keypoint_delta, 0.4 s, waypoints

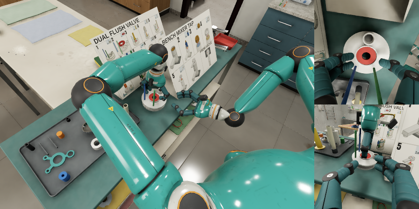R 127 577 452, -84 24 49, 46 -18 87, 38, tips 0 -28 146, 12 27 147, -12 27 147. L 26 612 508, 0 100 1, 82 1 -57, 53, tips 0 35 133, 12 -34 133, -12 -36 135. Base. Camera 666, 5 80 59, 100 -6 0

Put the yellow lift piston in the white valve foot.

R500500500498500496502499504t500500500i500500500m500500500 L500492500504500497496500503t500503502i500498502m500500501 B500500500
